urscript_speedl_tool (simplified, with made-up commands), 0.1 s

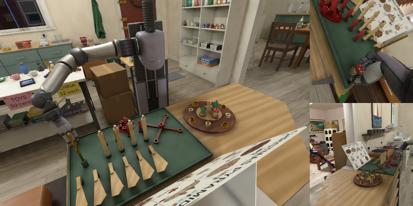R -382 447 442, 0 100 0, 78 0 -62, 41, tips 13 12 105, 18 65 105, 3 66 105, -11 66 102. Base. Camera 485, -4 54 84, 100 7 0

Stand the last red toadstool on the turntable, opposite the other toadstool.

speedl(in_tool([0.001, 0.004, 0.030, 0.00, 0.00, 0.00]), a=5)
rq_move(149)
set_thumb([0.001, 0.022, 0.000])
set_index([0.000, -0.017, 0.000])
set_middle([0.000, -0.017, 0.000])
set_ring([0.000, -0.019, 0.000])
set_base([0.000, 0.000, 0.00])
